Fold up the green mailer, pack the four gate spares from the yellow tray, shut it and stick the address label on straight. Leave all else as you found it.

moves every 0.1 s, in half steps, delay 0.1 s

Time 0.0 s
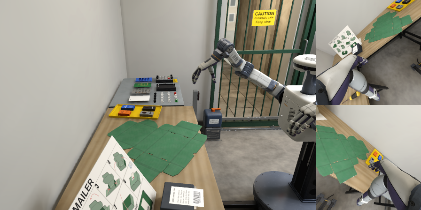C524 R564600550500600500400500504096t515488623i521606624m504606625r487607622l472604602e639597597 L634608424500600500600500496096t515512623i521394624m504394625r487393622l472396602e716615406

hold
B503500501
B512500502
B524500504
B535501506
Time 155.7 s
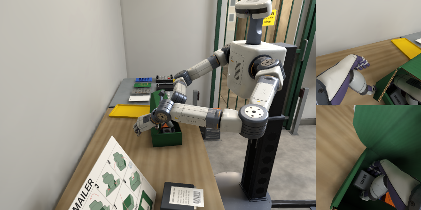C524 R506662504516599496401516493068t515504624i521589625m503586626r487589622l473592608e538608590 L486633481511582556599494489067t512493624i521411626m504410626r487410622l472408608e580593417

Rm501504501 L518498549494500501500
Rm501505501 L507496553496500499500t505505500e483492509
L501498544496500499500t506505500
Rm500506501 L499498527
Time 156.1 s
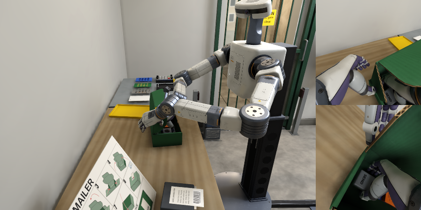C524 R506662504516599496401516494069t515504624i521589625m504587625r487589622l473592608e538608590 L489632490511585552599494489070t513496624i521411626m504410626r487410622l472408608e578592418

hold
Rm500507501 L498500503t505501500
hold
Rm500507501
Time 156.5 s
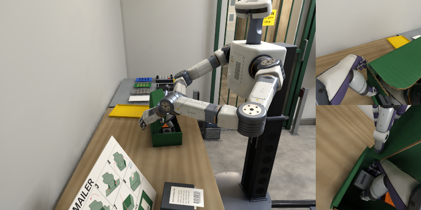C524 R506662504516599496401516494069t515504624i521589625m504587625r487589622l473592608e538608590 L489632492511585552599494489072t515498624i521411626m504410626r487410622l472408608e578592419

Rm500508501 Lt504500500
hold
Lt503499500
R500508503499500502500m500509501 L499504494
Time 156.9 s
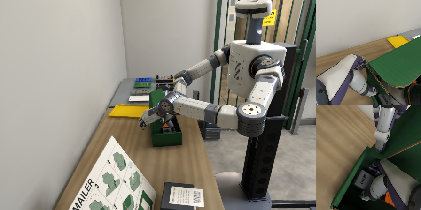C524 R506662504516599496401516494069t515504624i521589625m504588625r487589622l473592608e538608590 L489632492511585552599494489071t516497624i521411626m504410626r487410622l472408608e577592419

R505500506498498519500 L508510473503496500500t503499500
R510482510497496533500 L516514447506496499500t502499500
R511448509496496528500m501504500e490484523 L522514429506496499500
R508416509m500496499e482464516 L531508425506498499500t500499500
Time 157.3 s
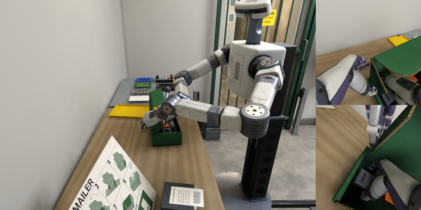C524 R507660506502600495400501492073t515504624i521589625m504596626r487589622l473592608e537608594 L491634485510584554599494490070t518496624i521411626m504410626r487410622l472408608e584592415

R506404515m500494499e478454518 L550506430t498500500
R510410533498496499500e483464538 L571506441
R522440570494490498500m500497500e495482585 L591510467496500505500t498500500
R532468609488486496500e512498634 L607512492492500507500
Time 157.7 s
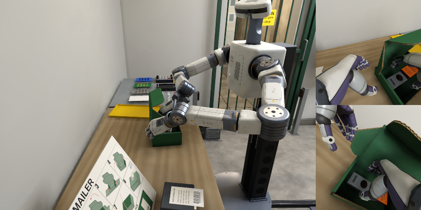C524 R508642510499600493401498490071t515504624i521589625m504590625r487589622l473592608e534601603 L502635472510583555599494491070t516496624i521411626m504410626r487410622l472408608e599588407

R538488631485484496500e532502661 L617514510491500508500t499500500
R535492634484484495500e551498666 L608514521487500507500
R524494622483486492500e562490658 L566510552478502506500
R508492613483488492500e572482645 L521504584470502502500
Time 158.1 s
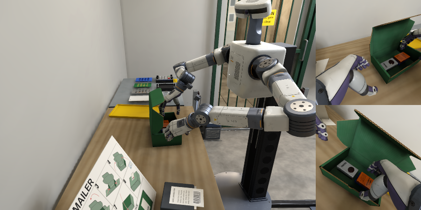C524 R515638535503599483402499479070t515504624i521589625m504589625r487589622l473592608e543601635 L524638474505588548600500491070t515496624i521411626m504410626r487410622l472408608e613582403

R479492608477492490500e579472633 L488502610465500503500
R446490612470496487500e587464623 L475500623460498502500
R422486614464498485500e583458602 L464500624462492503500
R414482613459500484500 L451500619469486504500
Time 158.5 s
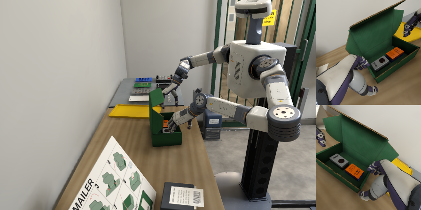C524 R510636556511594467403503474070t515504624i521589625m504589625r487589622l473592608e559594660 L522639495503597526600499492070t515496624i521411626m504410626r487410622l472408608e588595413

R407480597463502486500 L438504612476482504500
R399482574469502488500 L432510604479482501500e372528626
R396488536476500492500 L438528589483484502500
R396496497 L452554564489488501500
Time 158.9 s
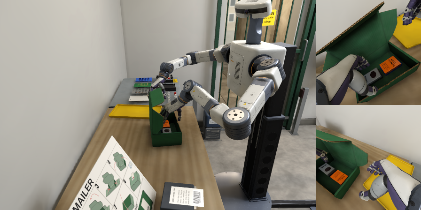C524 R491632574519582446404506474070t515504624i521589625m504589625r487589622l473592608e563591664 L510640517499600509600501504070t515496624i521411626m504410626r487410622l472408608e562602437

R403500468 L475578536494492501500
R405498456 L489590511
R427498451 L494578501501500488500
R462500445e458498450 L492554497502500468500e492502514
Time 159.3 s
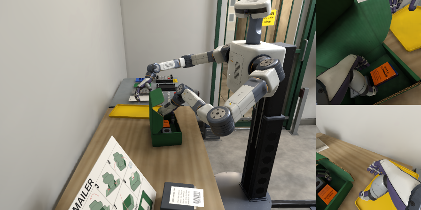C524 R471632568521579443404506473070t515504624i521589625m504589625r487589622l473592608e550595650 L505656523499600505600500509070t515496624i521411626m504410626r487410622l472408608e561610445

R489500443 L490532500503500467500
R503502441 L496526502503500480500
R517502455 L500520500501500493500
R536504477502502501500 L504516498m500499500
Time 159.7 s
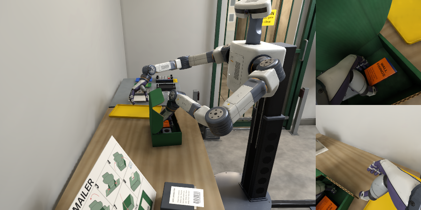C524 R469632557521580443404506473070t515504624i521589625m504589625r487589622l473592608e546595644 L504662523516598507598484508070t515496624i521411626m504411625r487410622l472408608e559609448

R546506496504502501500
R551510499504500501500 Li500499500
R549510490504500501500t500497500 Lm500498501
R546510480506500499500
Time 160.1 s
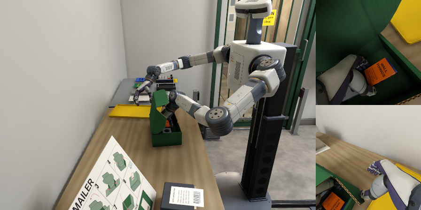C524 R478633555519581445404505474065t515509625i521589625m504589625r487589622l473592608e550595649 L504662523515599506598484509069t515496624i521412626m504412624r487410622l472408608e559609448

R542506469506498499500t500493499
R533504460506498499500t500492499e492496491 Lm500497502
R524500453506500502500t501492499
R515498448506500502500t502494500 Li500498500
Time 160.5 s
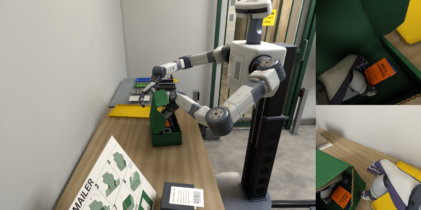C524 R486634550519583448404506474070t513505624i521589625m504589625r487589622l473592608e548594648 L504662523515599506598485509070t515496624i521411626m504412625r487410622l472408608e559609448

R508498458504500501500t503496500
hold
Rt504499500 Li500499499m500496502
hold
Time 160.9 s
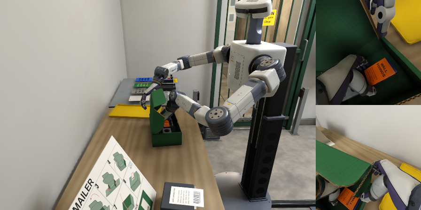C524 R487633543518585450404506474074t513501624i521589625m504589625r487589622l473592608e546594644 L504662523515599506598485508070t515496624i521411626m504412625r487410622l472408608e559609448

Rt504501501
Li500501500
Rt503502501 Lm500495502
Li500501501
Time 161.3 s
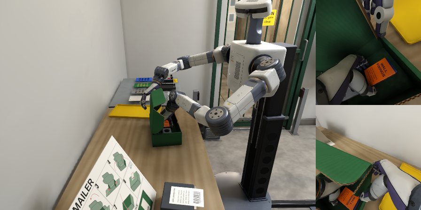C524 R487633543518585450404506474073t515502624i521589625m504589625r487589622l473592608e546594644 L504662523515599506598485509070t515496624i521410625m504412625r487410622l472408608e559609448

Rt503502500
R495502504t501504500i500495500m500495500r500496500l500495501 L504510498500500500500
R481504521498500499500t500504500 L507494501499500517500m501494502
R467504543496500499500t499504500r500496500 L510470500497500533500
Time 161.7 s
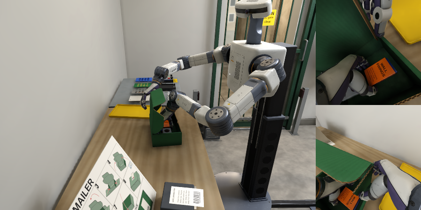C524 R487633544519585450404506474068t516504625i521587625m504587625r487587622l473589609e547594645 L504662523513599506599487509070t515496624i521411626m504411626r487410622l472408608e560610447

R458502554494500498500t499504500 L506434499499500527500m500498500
R461494551493496499500t500501500 L508412493501500511500m499503499e493466479
R469486529492480507500t501504500i500497500m500498500 L514406478506504502500m499504498
R479482511492466517500t501510500i500494500m500497500 L529420456510508497500
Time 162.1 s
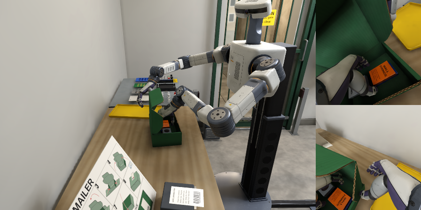C524 R479633553520582447404505471062t515507625i521584625m504585625r487585622l473587609e548594648 L505648523498600506600502509072t515496624i521411626m504408626r487410622l472408608e561605442

R483478499493456522500t501515499i500492499m500496499 L549450427517514498500m500502499
R486476499493454522500t500499500i500502500m500501500 L565476404522520497500
R487476500494454521500i500505500 L570490387525524497500e639458367
R489476501491456521500 L560488384525526497500e649438380
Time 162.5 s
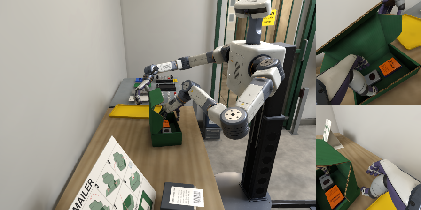C524 R476628554524583449417491445051t516515624i521580625m504582625r487585622l473587609e547597644 L515639508500598518600500498070t515496624i521411626m504411625r487410622l472408608e579599420

R493476502486458525500 L541486379524530498500e646424403
R500476503481466528500i500501500 L521484379521534499500
R512478504474476528500 L506482381520534500500
R522478502469486527500 L497480386519532502500
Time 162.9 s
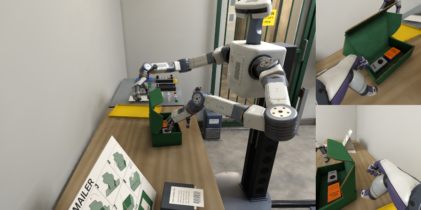C524 R475623554523582447438471428059t515510625i521584625m504584625r487585622l473587609e547601641 L523636484507595531597501476070t515496624i521411626m504411625r487410622l472408608e605584405

R528478504465490526500 L473476398520534503500
R529476502461492528500 L444472416522536504500
R529476502458492528500e540556504 L414468451521536506500
R527478501459492526500e538556494 L395472485518532506500
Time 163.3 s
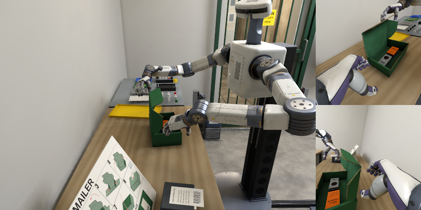C524 R481617554513569429451442434059t515510625i521584625m504584625r487585622l473587609e555612643 L516631465513590542589508456070t515496624i521411626m504411625r487410622l472408608e604584405

R527478501459492526500e535558484 L385472507517528508500
R529480502459492526500e531560473 L386472513517526508500
R520486500470494519500e520542478 L413468524525524520500
L444464533537522534500
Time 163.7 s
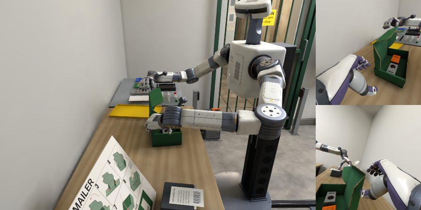C524 R486612554506549413467419452060t515510625i521584625m504584625r487585622l473587609e561623640 L494625467517585550578520440070t515496624i521411626m504411625r487410622l472408608e582592416

R503498500 L481468541544516544500
L506468545549512548500
L516470548550510549500e522582527
L516470548550510549500e516598548
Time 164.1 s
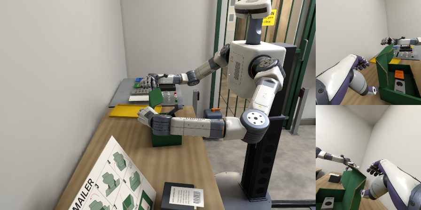C524 R486612554506547412469417454060t515510625i521584625m504584625r487585622l473587609e561623640 L490617476501568573559559445070t515496624i521411626m504411625r487410622l472408608e582605421

L513478538541508539500e508586552
L508488522526504525500e502556540
L505494509511502511500e501526521
Le498510509
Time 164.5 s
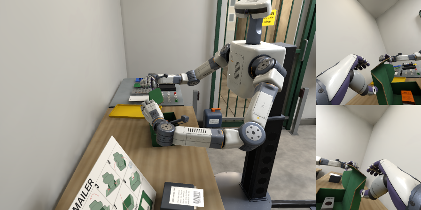C524 R486612554506547412469417454060t515510625i521584625m504584625r487585622l473587609e561623640 L492612483490547588539583460070t515496624i521411626m504411625r487410622l472408608e583617429

hold
hold
hold
hold
hold
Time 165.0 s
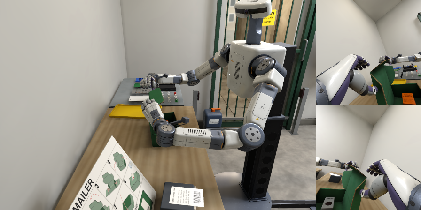C524 R486612554506547412469417454060t515510625i521584625m504584625r487585622l473587609e561623640 L492612483491547588539583460070t515496624i521411626m504411625r487410622l472408608e583618429

L502500501
L503500502
hold
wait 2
R506500489500498500500 L507500508501500498500t500495500i500504500m500505500r500505500l500505501
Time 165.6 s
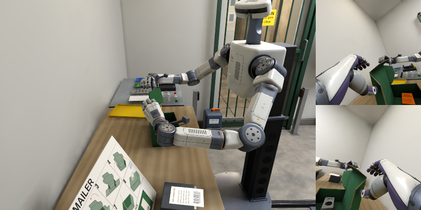C524 R486612554506547412469417454060t515510625i521584625m504584625r487585622l473587609e561623640 L493612484490547588539583460070t515496624i521411626m504411625r487410622l472408608e584618429

R512500481500498497500 L515500514
R517500478 L518500519e518518504
R517500478 L514498521t500496500m500501500e514520508
R516502477 L510500526t501489500i500504500m500502500
